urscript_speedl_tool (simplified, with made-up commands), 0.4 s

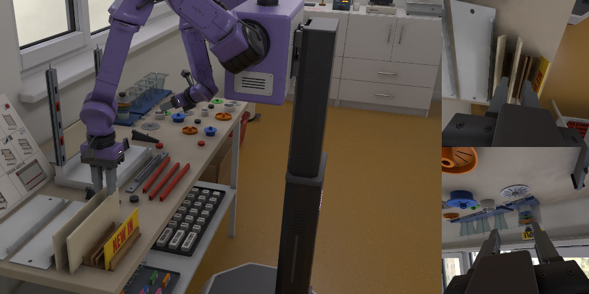R -183 649 1815, -69 50 52, -60 0 -80, 56. L -275 617 1093, 0 100 0, 96 0 -28, 26. Base. Camera 1521, 1 41 91, 100 -3 0

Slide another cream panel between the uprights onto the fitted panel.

right: speedl(in_tool([0.000, 0.000, 0.000, 0.00, 0.00, 0.00]), a=5)
right: rq_move(103)
left: speedl(in_tool([-0.088, -0.003, 0.101, 0.01, 0.00, -0.02]), a=5)
left: rq_move(184)
set_base([0.000, 0.000, 0.000])
